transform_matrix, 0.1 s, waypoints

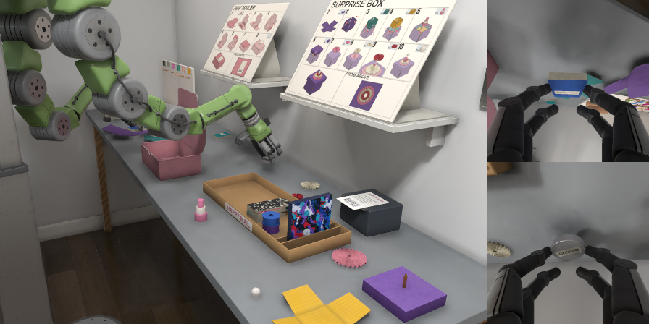R 734 -165 66, 51 -15 -85, 28 96 0, 48, tips 19 -31 147, 18 33 147, -18 20 145, -18 -20 145. L 526 398 110, 67 2 -74, -3 100 0, 46, tips 18 30 147, 18 -32 147, -18 -22 146, -18 23 146. Base. Camera -327 -1137 533, 65 69 -33, 73 -69 1
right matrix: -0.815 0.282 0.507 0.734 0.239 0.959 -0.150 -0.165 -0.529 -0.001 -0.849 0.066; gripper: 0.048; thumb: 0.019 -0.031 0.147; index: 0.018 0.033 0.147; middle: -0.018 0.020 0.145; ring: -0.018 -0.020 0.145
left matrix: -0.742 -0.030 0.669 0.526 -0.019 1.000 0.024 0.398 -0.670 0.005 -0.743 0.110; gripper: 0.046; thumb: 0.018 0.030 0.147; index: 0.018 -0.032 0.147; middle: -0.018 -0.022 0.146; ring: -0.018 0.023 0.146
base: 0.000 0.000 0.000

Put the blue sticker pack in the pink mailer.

right matrix: -0.819 0.272 0.506 0.734 0.228 0.962 -0.149 -0.165 -0.527 -0.006 -0.850 0.067; gripper: 0.032; thumb: 0.019 -0.026 0.146; index: 0.018 0.027 0.146; middle: -0.018 0.026 0.146; ring: -0.018 -0.026 0.146
left matrix: -0.745 0.035 0.666 0.516 0.027 0.999 -0.022 0.337 -0.666 0.002 -0.746 0.124; gripper: 0.030; thumb: 0.018 0.027 0.146; index: 0.018 -0.027 0.146; middle: -0.018 -0.025 0.146; ring: -0.018 0.025 0.146
